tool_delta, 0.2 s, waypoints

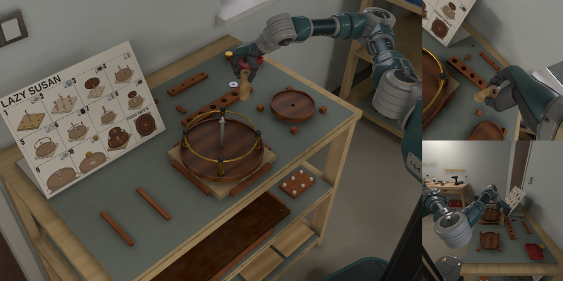R 102 894 1191, 1 100 0, -77 1 64, 22, tips 16 26 124, 23 62 126, 6 64 125, -10 43 56, -22 42 51. Base. Camera 1066, 0 70 71, 100 0 0

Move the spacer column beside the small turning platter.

R500500538499500501485t503522493i498488496m500491497r500500500l500500500 B500500500
